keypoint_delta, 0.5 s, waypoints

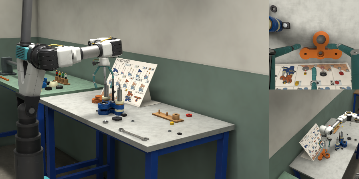R -195 544 2637, 0 100 -1, -16 0 99, 94, tips 0 -53 199, 46 27 199, -46 27 199. Base. Camera 644, 0 21 98, 100 -1 0

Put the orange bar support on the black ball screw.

R493545537504500498501499506t500500500i500500500m500500500
